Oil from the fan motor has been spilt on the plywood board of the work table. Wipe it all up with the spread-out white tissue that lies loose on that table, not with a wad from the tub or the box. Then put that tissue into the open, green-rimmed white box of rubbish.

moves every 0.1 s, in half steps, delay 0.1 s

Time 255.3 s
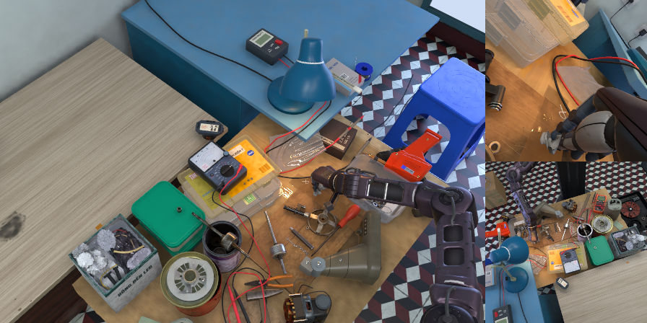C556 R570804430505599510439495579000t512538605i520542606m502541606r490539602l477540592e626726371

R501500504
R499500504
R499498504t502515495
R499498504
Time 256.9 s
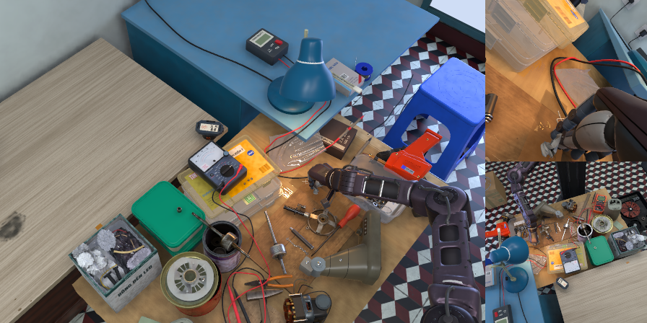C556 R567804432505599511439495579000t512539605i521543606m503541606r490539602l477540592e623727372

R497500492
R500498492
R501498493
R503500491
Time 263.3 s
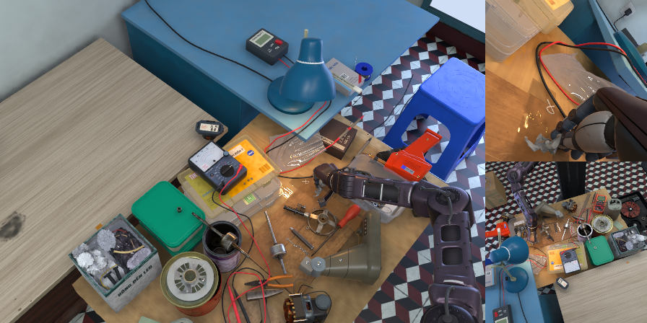C556 R572804432510599511454495589000t512539605i521543606m502541606r490539602l477540592e624726371

R503498503
R503498503
R503498503
R503498503
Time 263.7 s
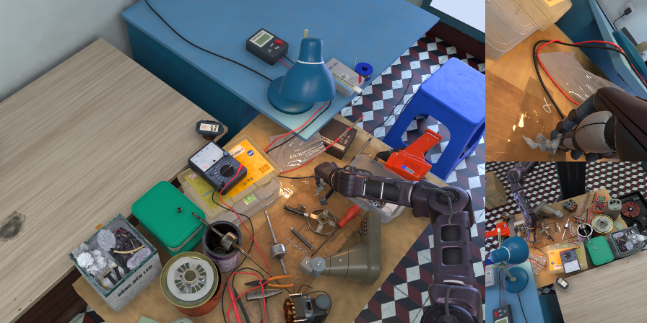C556 R572803433510599511454495589000t512539605i521543606m502541606r490539602l477540592e624726371

R504500504
R504498504
R506498503
R506498503
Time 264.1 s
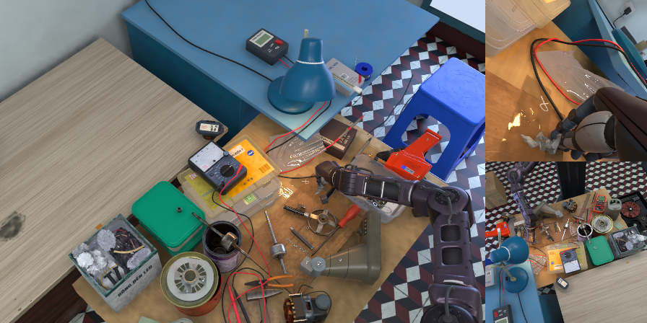C556 R573803434510599511454495589000t512539605i521543606m502541606r490539602l477540592e624726371

R504500504
R503500503
R503498503
R504496504
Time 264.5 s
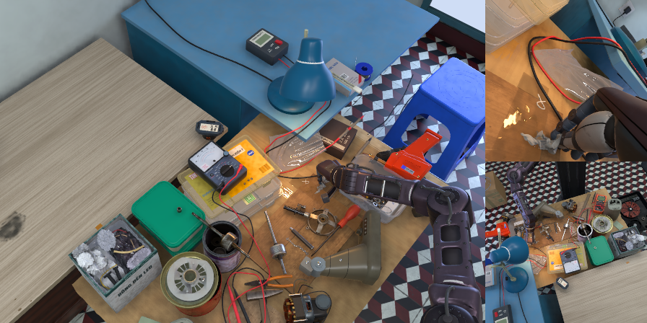C556 R574804435510599511454495589000t512539605i521543606m502541606r490539602l477540592e624726371

hold
hold
R500500497
R497500494
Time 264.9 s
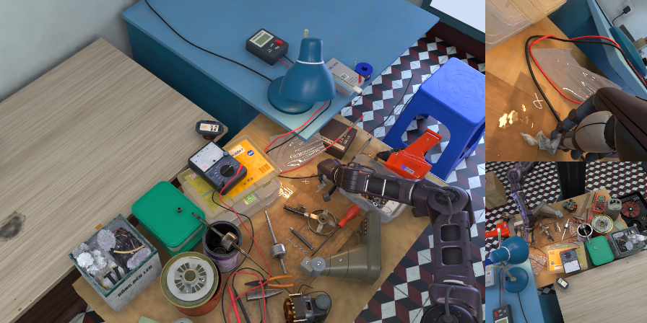C556 R575803436510599511454495589000t512539605i521543606m502541606r490539602l477540592e624726371

R494500492
R493498490
R493498490
R494498492
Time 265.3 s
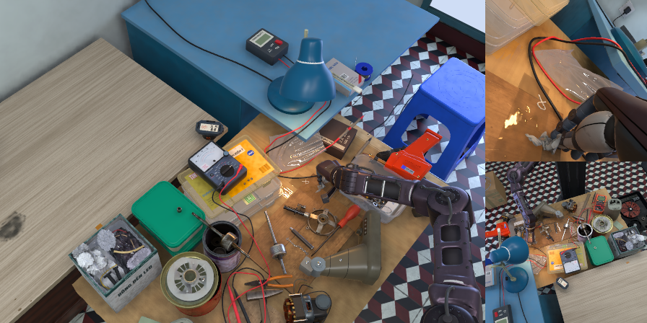C556 R574803435510599511454495589000t512539605i521543606m502541606r490539602l477540592e624726371

R493500493
R491500492
R493498490
R493498490
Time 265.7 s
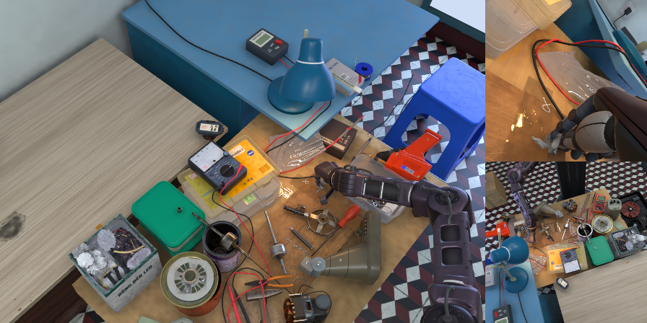C556 R572804434510599511454495589000t512539605i521543606m502541606r490539602l477540592e624727371

R494498492
hold
hold
hold
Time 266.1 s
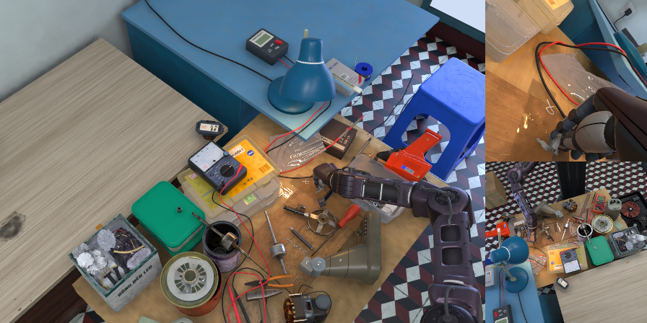C556 R571804432510599511454495589000t512539605i521543606m502541606r490539602l477540592e624727371

R499498496
R496498493
R494500492
R493500493
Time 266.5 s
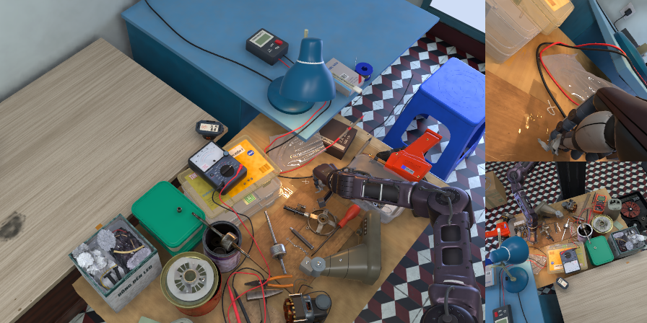C556 R571803432510599511454495589000t512539605i521543606m502541606r490539602l477540592e624727371

R493498493
R496498493
R496498493
R496498493
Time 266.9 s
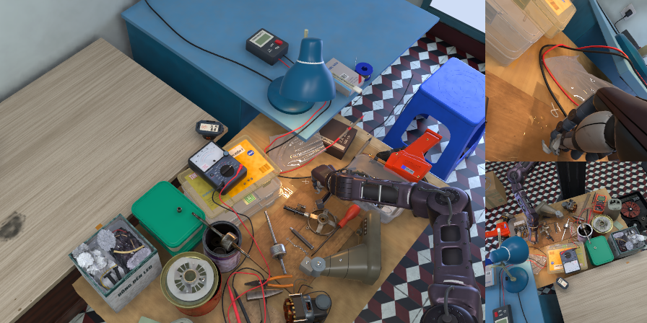C556 R570804431510599511454495589000t512539605i521543606m502541606r490539602l477540592e624727371

R496498493
R496498493
R496498493
R496498493
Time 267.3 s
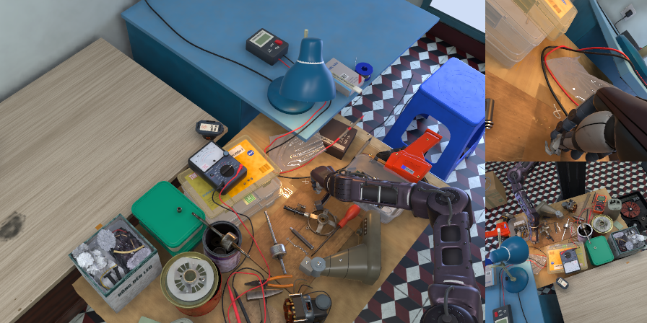C556 R569803430510599511454495589000t512539605i521543606m502541606r490539602l477540592e624727371

R496498493
R496498493
R496498493
R496498493
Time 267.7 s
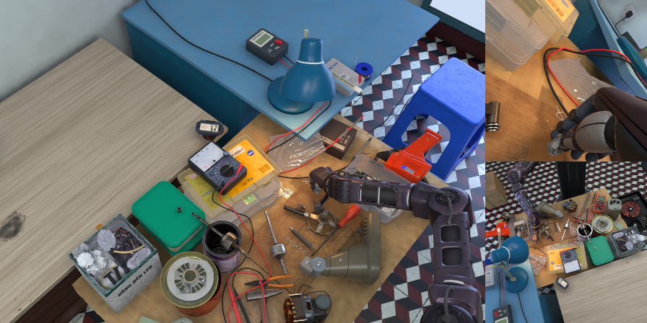C556 R568803429510599511454495589000t512539605i521543606m502541606r490539602l477540592e624727371

R496498493
R496498493
R496498493
R496498493
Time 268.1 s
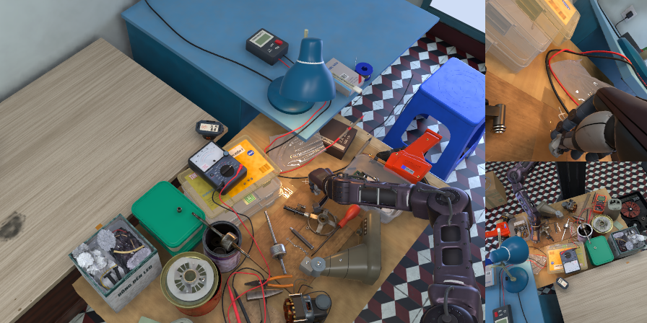C556 R567803428510599511454495589000t512539605i521543606m502541606r490539602l477540592e624727371

R496498493
R496498493
R496498493
R496498493
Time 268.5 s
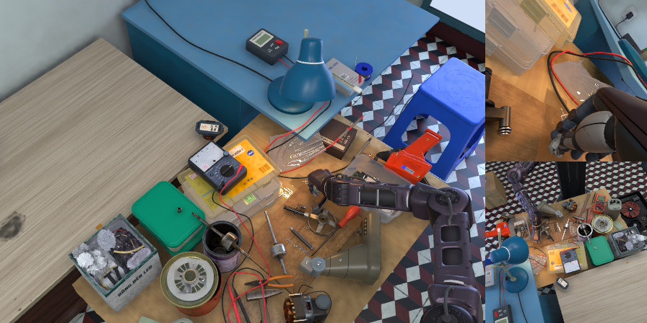C556 R567803427510599511454495589000t512539605i521543606m502541606r490539602l477540592e624727371

R493498493
R493496493
R489492494
R484486499
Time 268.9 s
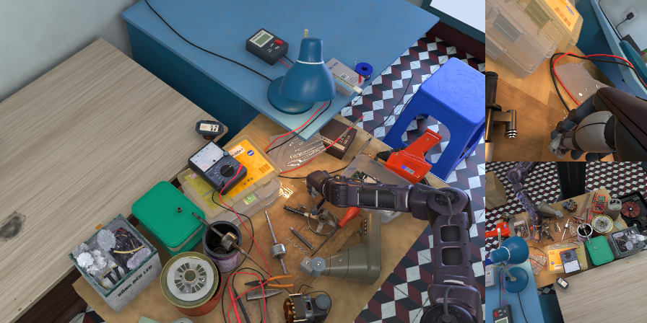C556 R565803425510599511454495589000t512539605i521543606m502541606r490539602l477540592e624727371

R482484499
R482482499
R482482499
R482484499
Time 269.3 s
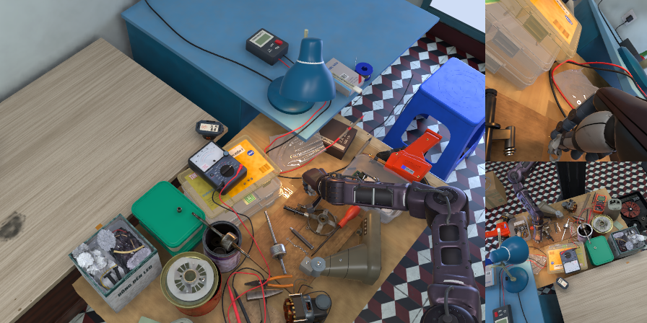C556 R562800426510599511454495589000t512539605i521543606m502541606r490539602l477540592e622727372

R487490499
hold
hold
hold
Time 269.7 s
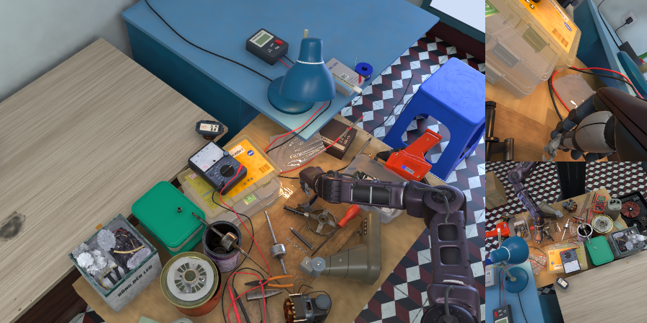C556 R560798426510599511454495589000t512539605i521543606m502541606r490539602l477540592e621727372

hold
hold
hold
R511504500501498499500
